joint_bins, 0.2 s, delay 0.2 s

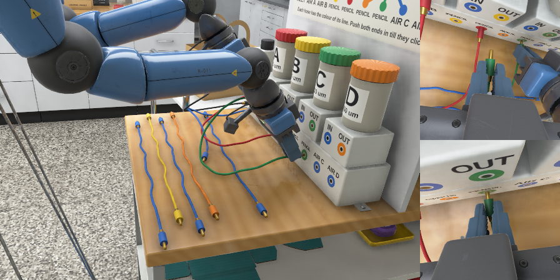R joints -14 19 69 -9 -58 17, 655 -101 51, 53 0 -85, 0 -100 0, 11. L joints -20 12 96 3 -73 25, 595 15 150, 53 -25 -81, 0 -96 29, 11. Torso joints 831. Base. Camera 286 -693 415, 26 85 -46, 96 -27 5

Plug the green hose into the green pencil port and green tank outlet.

129 134 120 128 131 127 0 129 129 126 128 129 127 0 128 128 128 128
